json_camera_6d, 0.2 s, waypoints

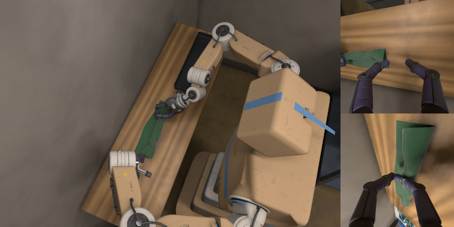R -55 9 1257, -69 40 60, 71 56 43, 0, tips 0 -12 147, 0 -1 143. L -125 220 1099, 16 23 96, -37 92 -16, 36, tips 0 27 146, 0 -26 146. Base. Camera 1179, -1 -43 -90
{"right": {"position": [-0.055, 0.009, 1.257], "rotation": [0.167, -0.725, 0.668, 0.705, 0.561, 0.433], "gripper": 0.000, "thumb": [0.000, -0.012, 0.147], "index": [0.000, -0.001, 0.143]}, "left": {"position": [-0.125, 0.220, 1.099], "rotation": [0.915, 0.328, -0.236, -0.370, 0.915, -0.160], "gripper": 0.036, "thumb": [0.000, 0.027, 0.146], "index": [0.000, -0.026, 0.146]}, "base": [0.000, 0.000, 0.000]}

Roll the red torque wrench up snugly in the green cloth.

{"right": {"position": [-0.085, 0.000, 1.270], "rotation": [0.164, -0.728, 0.665, 0.707, 0.557, 0.436], "gripper": 0.000, "thumb": [0.000, 0.016, 0.133], "index": [0.000, -0.024, 0.128]}, "left": {"position": [-0.127, 0.220, 1.100], "rotation": [0.915, 0.327, -0.238, -0.369, 0.915, -0.160], "gripper": 0.036, "thumb": [0.000, 0.027, 0.147], "index": [0.000, -0.026, 0.146]}, "base": [0.000, 0.000, 0.000]}
